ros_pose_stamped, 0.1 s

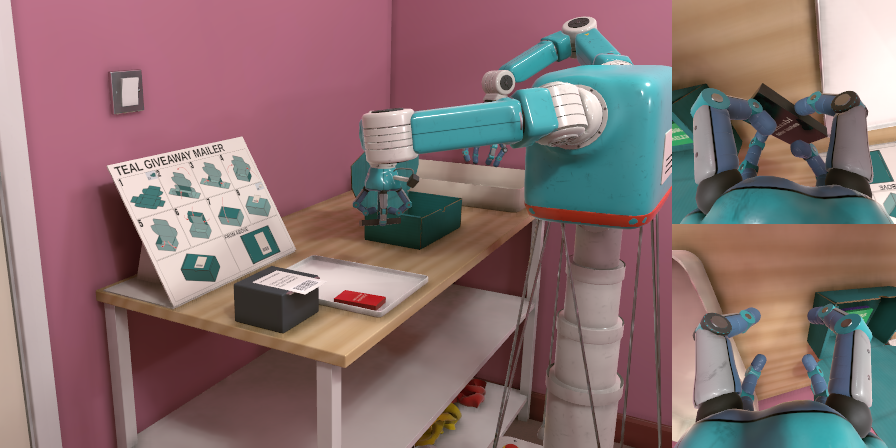R 372 -258 163, 6 27 -96, 73 65 23, 70, tips 0 -41 123, 41 0 123, 0 42 123, -41 0 123. L 424 233 97, 0 1 -100, -52 86 1, 45, tips 0 24 114, 19 0 91, 0 -35 126, -20 0 91. Base. Camera -304 1642 535, 50 -82 -27, -86 -52 0
right_pose: {position: {x: 0.3724, y: -0.2581, z: 0.1626}, orientation: {x: -0.396, y: -0.908, z: -0.136, w: 0.024}}
right_gripper: {position: 0.0697}
right_thumb: {thumb_x: 0.0000, thumb_y: -0.0413, thumb_z: 0.1230}
right_index: {index_x: 0.0413, index_y: 0.0000, index_z: 0.1228}
right_middle: {middle_x: 0.0000, middle_y: 0.0418, middle_z: 0.1232}
right_ring: {ring_x: -0.0409, ring_y: 0.0000, ring_z: 0.1227}
left_pose: {position: {x: 0.4241, y: 0.2331, z: 0.0973}, orientation: {x: -0.269, y: 0.963, z: 0.004, w: 0.000}}
left_gripper: {position: 0.0452}
left_thumb: {thumb_x: 0.0000, thumb_y: 0.0240, thumb_z: 0.1140}
left_index: {index_x: 0.0194, index_y: 0.0000, index_z: 0.0914}
left_middle: {middle_x: 0.0000, middle_y: -0.0345, middle_z: 0.1263}
left_ring: {ring_x: -0.0195, ring_y: 0.0000, ring_z: 0.0908}
base: {forward: 0.0000, left: 0.0000, turn_left: 0.000}

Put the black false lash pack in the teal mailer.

right_pose: {position: {x: 0.3725, y: -0.2582, z: 0.1626}, orientation: {x: -0.396, y: -0.908, z: -0.136, w: 0.024}}
right_gripper: {position: 0.0702}
right_thumb: {thumb_x: 0.0000, thumb_y: -0.0412, thumb_z: 0.1231}
right_index: {index_x: 0.0416, index_y: 0.0000, index_z: 0.1228}
right_middle: {middle_x: 0.0000, middle_y: 0.0421, middle_z: 0.1227}
right_ring: {ring_x: -0.0412, ring_y: 0.0000, ring_z: 0.1228}
left_pose: {position: {x: 0.4272, y: 0.2128, z: 0.1039}, orientation: {x: -0.340, y: 0.941, z: 0.005, w: 0.004}}
left_gripper: {position: 0.0302}
left_thumb: {thumb_x: 0.0000, thumb_y: 0.0212, thumb_z: 0.1127}
left_index: {index_x: 0.0195, index_y: 0.0000, index_z: 0.0913}
left_middle: {middle_x: 0.0000, middle_y: -0.0282, middle_z: 0.1246}
left_ring: {ring_x: -0.0196, ring_y: 0.0000, ring_z: 0.0908}
